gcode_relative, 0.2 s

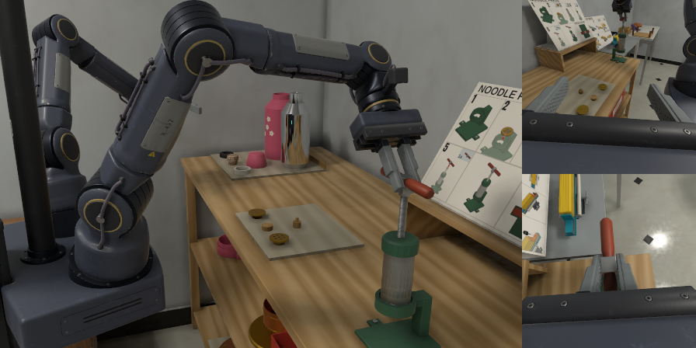R 386 -582 296, -23 -63 -74, -94 35 -1, 20. L 428 215 286, 7 -99 -13, -100 -6 -5, 110. Base. Camera -262 -1044 546, 59 75 -30, 79 -61 0

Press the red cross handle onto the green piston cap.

T1 G91 G1 X0.1 Y-0.3 Z-4.0 A0.0 B0.0 C0.0 S1.0
T2 G91 G1 X-0.3 Y0.4 Z0.1
